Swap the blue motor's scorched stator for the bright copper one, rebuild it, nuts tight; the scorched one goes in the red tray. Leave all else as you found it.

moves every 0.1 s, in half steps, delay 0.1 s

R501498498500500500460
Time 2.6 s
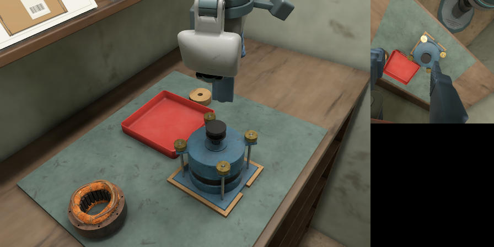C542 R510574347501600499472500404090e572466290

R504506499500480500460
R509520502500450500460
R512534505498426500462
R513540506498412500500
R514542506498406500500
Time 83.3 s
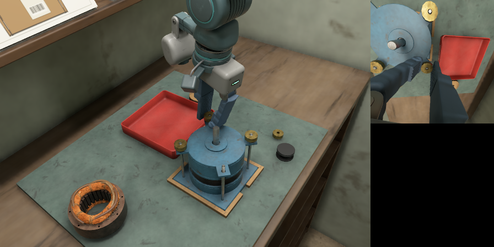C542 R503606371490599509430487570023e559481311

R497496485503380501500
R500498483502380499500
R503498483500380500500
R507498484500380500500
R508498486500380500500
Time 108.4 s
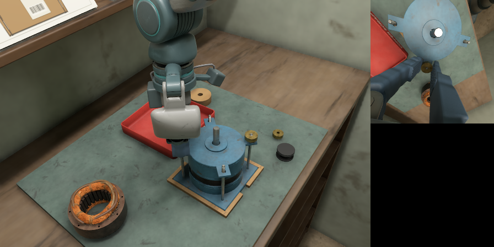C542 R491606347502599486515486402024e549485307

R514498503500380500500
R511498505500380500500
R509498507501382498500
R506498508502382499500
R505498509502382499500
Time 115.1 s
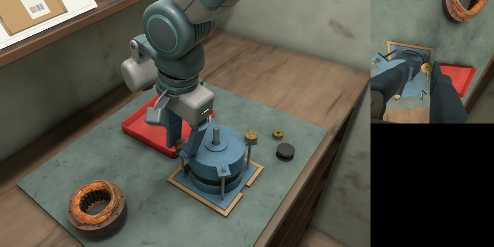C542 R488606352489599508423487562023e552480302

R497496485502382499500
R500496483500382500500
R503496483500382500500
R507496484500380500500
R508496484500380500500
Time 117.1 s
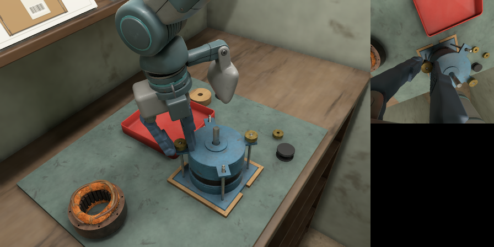C542 R494606352513599504593486534023e547485304

R496496505502406501500
R497496500501450498500
hold
hold
R502496496501500502510
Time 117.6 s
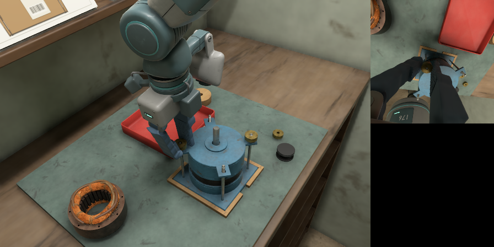C542 R493606353509599510562486577023e548483302

R502496496501500502508
hold
R502496496502502499500
R502496496502506499500
R503496495500532500500
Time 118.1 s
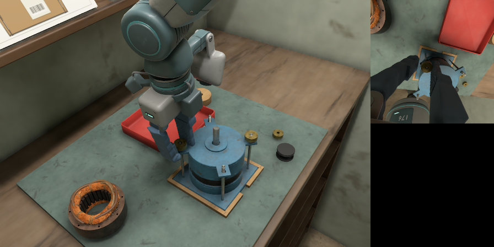C542 R493605353509599511562486577031e548483302

R508496494500564500500
R509496489500592500500
R508496486500608500500
R504496484500616500500
R503498482500618500500
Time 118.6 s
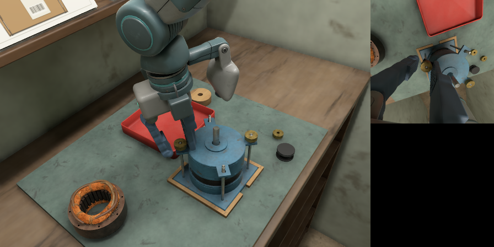C542 R495605351514599503597486520031e547484304

R500498482500616502500
R496498482500616502500
R493498485498616501500
R490498487498618501500
R488498489499618501500
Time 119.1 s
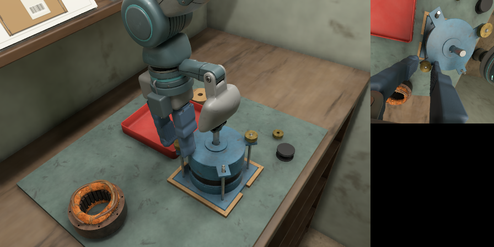C542 R493605347510599490567486428031e548485306

R487496490500616500500
R487496494500616500500
R486496499500616502500
R486496502500616502500
R489498504498616500500
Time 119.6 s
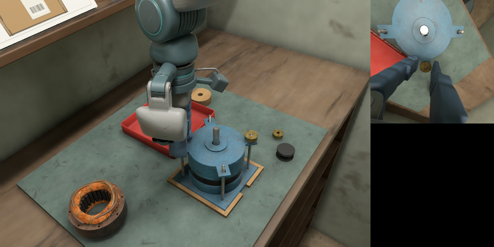C542 R490605347496599487473486405031e550484307

R490498506500618500500
R492496510501618502500
R493496510501616501500
R495496511499616502500
R498498512499616502500
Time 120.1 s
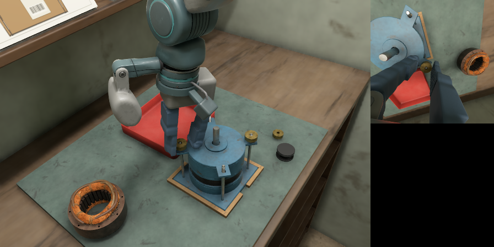C542 R487605349487599496404487474031e552481305

R502496514500616502500
R507496512502618500500
R509496512500618500500
R511498508500618500500
R513498507500616500500
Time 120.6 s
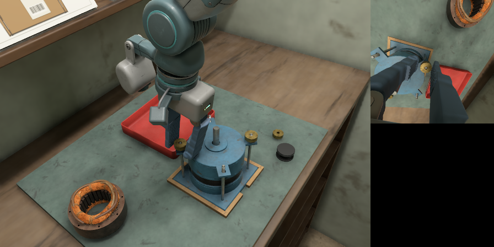C542 R488605353490599509429487569031e552480302

R514500502500616500500
R516500500500610500500
R511500497502572501500
R506498497502530498500
hold
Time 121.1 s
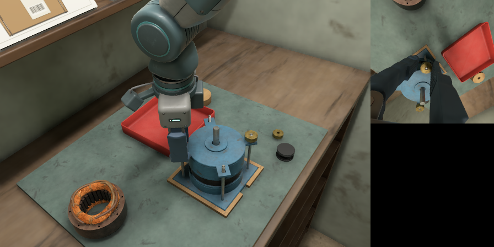C542 R491606354500599514502486599031e550481302

hold
R502498496500500500469
hold
hold
hold
hold
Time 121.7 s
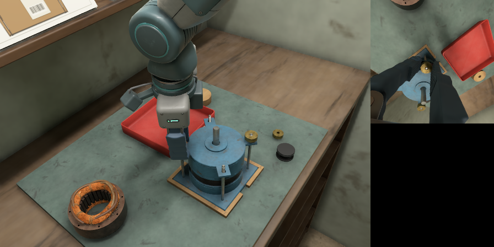C542 R491606354501599514503486599025e550481301

hold
R502496496500496500500
R500496496500476500500
R496496494500450500500
R492496494500420500500
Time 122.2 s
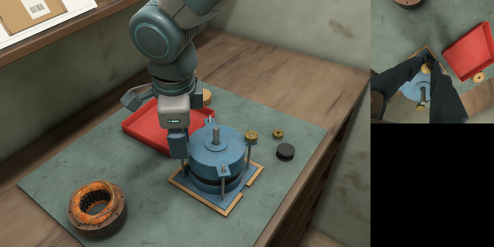C542 R491606354500599514497486599024e550481301

R491496491500396500500
R491496489500384500500
R493496487500380500500
R494496485500380500500
R497496484500382500500
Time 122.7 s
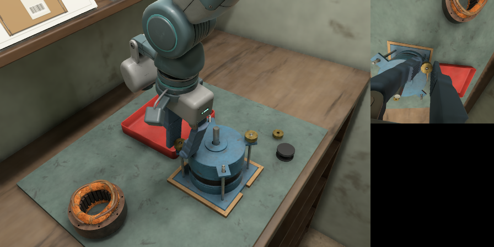C542 R488606352489599508422486562024e552480302

R501496484502382499500
R502496483502382499500
R505496484500380500500
R508496485500380500500
R509496486500380500500
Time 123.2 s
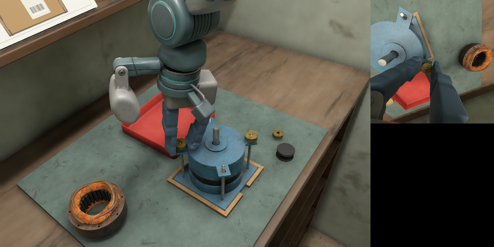C542 R488605349487599495408486464024e552481305

R512496489500382500500
R513496490500382500500
R514496493500382500500
R516496496502382499500
R516496497502382500500
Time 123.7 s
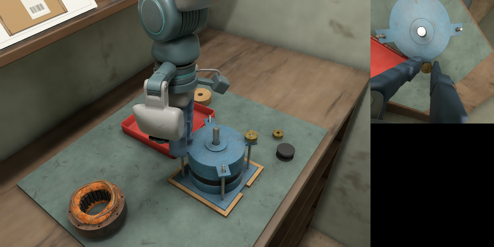C542 R490605347498599486484486402024e550484307

R514496501500380500500
R514496503500380500500
R511496505500382500500
R509496507500382500500
R506496508502382499500
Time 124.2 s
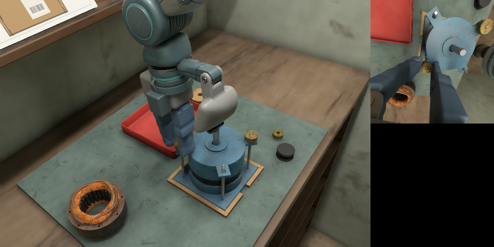C542 R494605348511599491577486437024e547486306

R505496509502380499500
R500496508502380499500
R499496508500382500500
R497496508500382500500
R494496506501388498500
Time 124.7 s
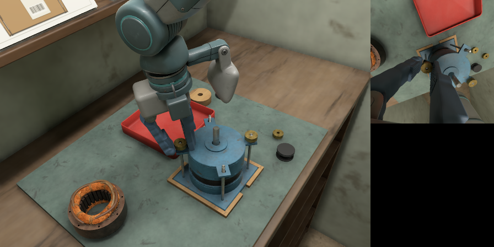C542 R494605352513599504593486534024e547484304

R496496502503426499500
hold
hold
R502496496500500500500
hold
hold
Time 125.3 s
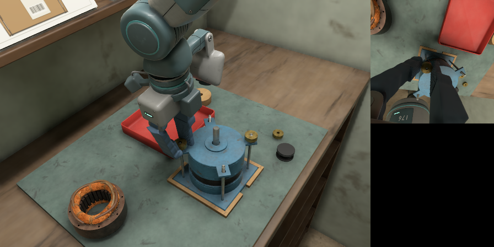C542 R493605353509599510562487577024e548483302

hold
R503496495502502499510
R503496495502502499507
hold
hold
R502496496498516501500
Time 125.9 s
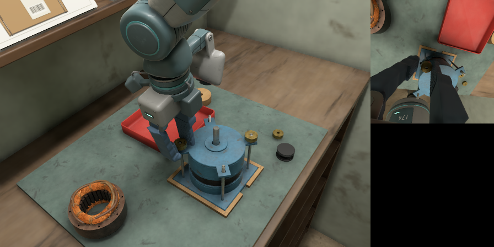C542 R493605353509599511562486577031e548483302

R505496493498546501500
R508496491501580502500
R509496487500602500500
R507496486500612500500
R505498483500616500500
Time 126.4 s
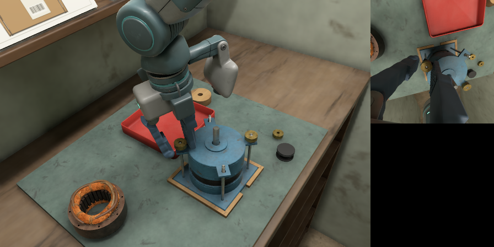C542 R494605351513599504594486530031e547484303

R502500482500618500500
R498498482498618502500
R495496485498616502500
R492496486500616500500
R489496488500616500500
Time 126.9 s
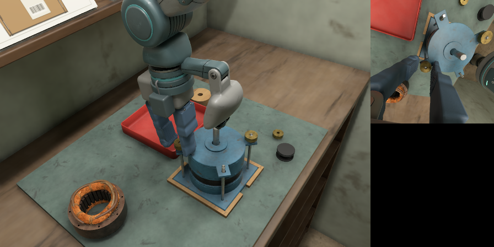C542 R494605348510599491575486435031e548485306

R488498489499616501500
R488498493499616502500
R486498497499618502500
R486496500500618500500
R486496503498616500500
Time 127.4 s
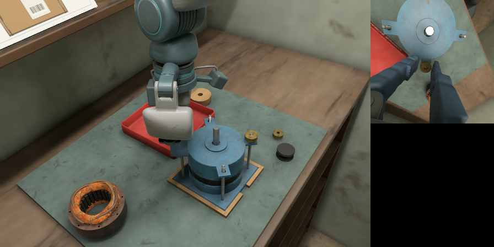C542 R490605347498599487482486403031e550484307

R487498504499616502500
R490498507501616502500
R495496509501616502500
R496496512500616500500
R498498513499618502500
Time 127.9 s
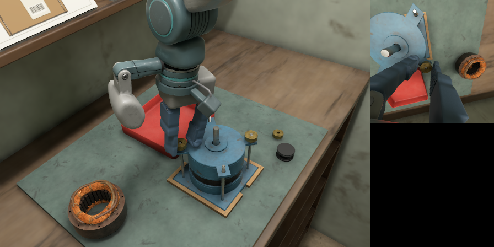C542 R487605349487599495408486464031e552481305

R499496512499618502500
R503496512500616500500
R508496511500616500500
R511498511500618500500
R513498509501618502500
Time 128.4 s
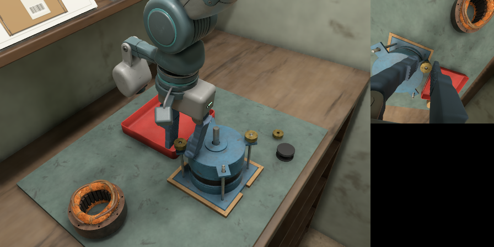C542 R488605353489599508422487561031e552480303

R513498504500618500500
R514500500500616500500
R514500497500592500500
R509498496502550500500
hold
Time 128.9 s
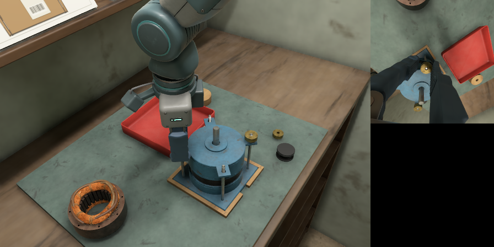C542 R491605354500599514501486599031e550481302

hold
hold
R502498496500498498469
hold
hold
hold
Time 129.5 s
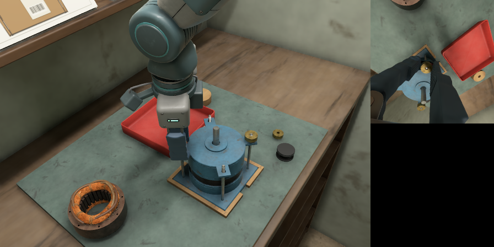C542 R491605354501599514503486599024e550481301

hold
hold
R500496496500488502500
R498496496500466500500
R494496494500436500500
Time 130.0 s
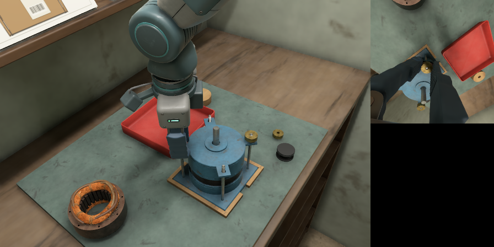C542 R491605354500599514500486599023e550481301

R492496493500406500500
R490496490500388500500
R492496488500382500500
R493496486502382501500
R496496484501382501500
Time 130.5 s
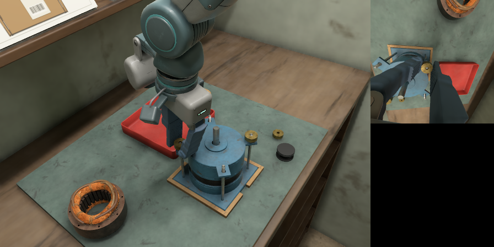C542 R488605353490599509429487569023e552480302

R499496484502382499500
R500496483502382499500
R503496483500380500500
R507496484500380500500
R508496486500382500500
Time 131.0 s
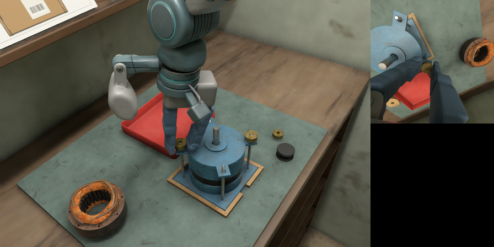C542 R488605349487599496404487474023e553481305

R512496486500382500500
R513496487500382500500
R515496490500382500500
R515496494500382500500
R515496496500380500500
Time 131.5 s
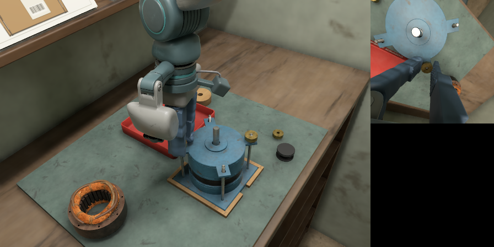C542 R490605347497599487474486404023e550484307

R516496499500380500500
R514496502500382500500
R514496503501382498500
R511496505501382498500
R509496508500380500500
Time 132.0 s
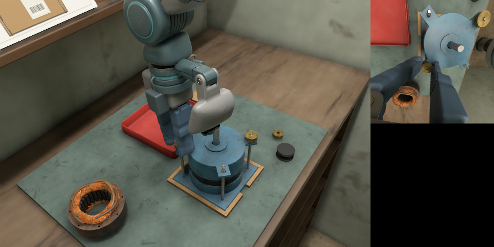C542 R493605348510599490570486430023e548486306

R506496508500380500500
R504496509502382499500
R502496510502382500500
R498494508500380500500
R494492509500380500500
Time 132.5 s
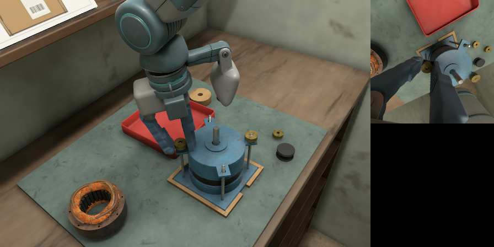C542 R494605351513599503596486525023e547484304

R495492506502406501500
R499492502503452500500
hold
R500498497500498500500
hold
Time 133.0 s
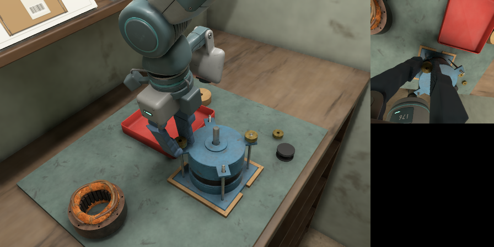C542 R493604353509599511562486577023e549482302

hold
R507482502500506500500
R515468509500512500500
R537464532500532500500
R563472557500552500500
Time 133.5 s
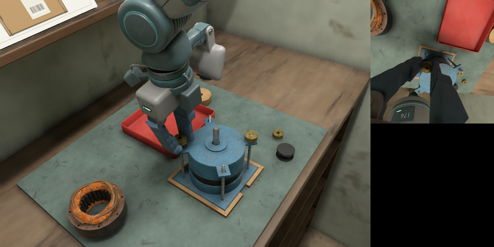C542 R494601354509599510565486575023e550481302

R580482578500570500500
R588492586500578500500
R590508583500582500500
R587522581501584498500
R577550570501584498500
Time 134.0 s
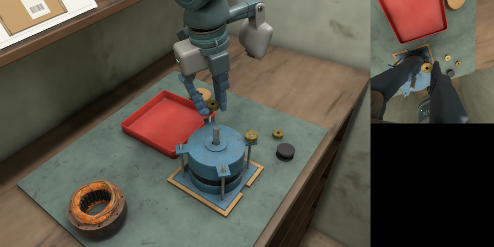C542 R513599372513599503596487526023e558482312

R564574559502584498500
R554596548502580500500
R547598540502576500500
R536584530500562500500
R526562520503544501500
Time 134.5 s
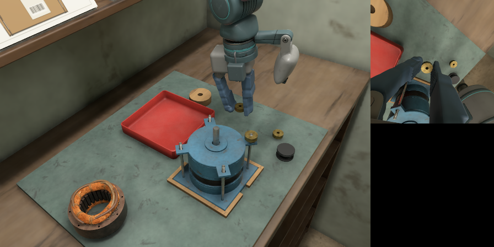C542 R528618387513599493589485456023e560495329

R514544510503524501500
R507530502
R502516499
hold
hold
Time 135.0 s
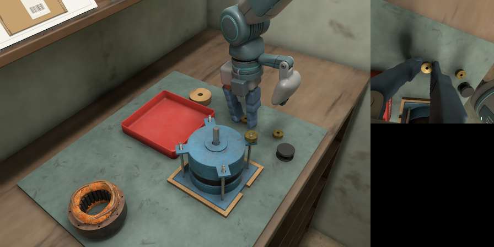C542 R532630391511599491577486438023e560502336

R500500497500500500510
R500500497500500500508
hold
hold
hold
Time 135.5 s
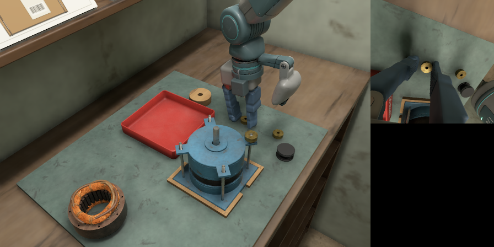C542 R532629391511599491577486438031e560502336

hold
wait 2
R503482495499502498500
R504462489499510498500
R499442477500542500500
R494436463500574500500
